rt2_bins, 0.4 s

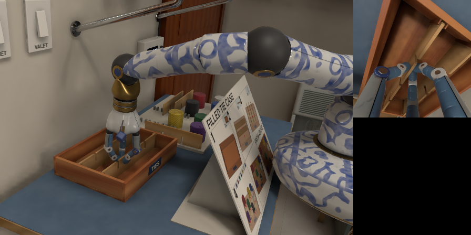R 608 209 874, 4 -4 -100, 100 -7 5, 3, tips 0 -12 147, 7 5 146, -6 5 147. Base. Camera 213 905 1337, 31 -87 -39, -92 -37 10

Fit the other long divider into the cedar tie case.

0 128 128 128 128 128 128 229 128 122 128 133 131 128 121 132 128 128 128 128
